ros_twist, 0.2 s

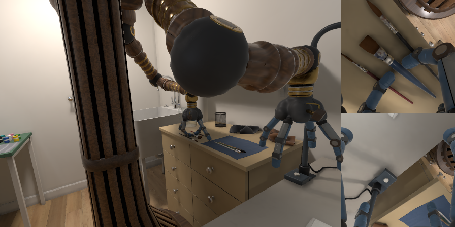R 369 -525 246, 0 0 -100, 0 100 0, 195, tips 0 -110 179, 109 0 179, 0 109 179, -110 0 179. L 400 58 153, 0 0 -100, -100 -2 0, 25, tips 0 22 163, 146 0 157, 0 -22 163, -146 0 157. Base. Camera -218 -781 494, 48 86 -18, 86 -50 -7

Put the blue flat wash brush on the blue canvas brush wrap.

right_twist: {linear: {x: 0.000, y: 0.000, z: 0.000}, angular: {x: 0.00, y: 0.00, z: 0.00}}
right_gripper: {position: 0.195}
right_thumb: {thumb_x: 0.000, thumb_y: 0.000, thumb_z: 0.000}
right_index: {index_x: 0.000, index_y: 0.000, index_z: 0.000}
right_middle: {middle_x: 0.000, middle_y: 0.000, middle_z: 0.000}
right_ring: {ring_x: 0.000, ring_y: 0.000, ring_z: 0.000}
left_twist: {linear: {x: -0.003, y: 0.002, z: -0.020}, angular: {x: 0.00, y: 0.00, z: 0.00}}
left_gripper: {position: 0.026}
left_thumb: {thumb_x: 0.000, thumb_y: 0.000, thumb_z: 0.000}
left_index: {index_x: 0.000, index_y: 0.000, index_z: 0.000}
left_middle: {middle_x: 0.000, middle_y: 0.000, middle_z: 0.000}
left_ring: {ring_x: 0.000, ring_y: 0.000, ring_z: 0.000}
cmd_vel: {linear: {x: 0.000, y: 0.000}, angular: {z: 0.00}}
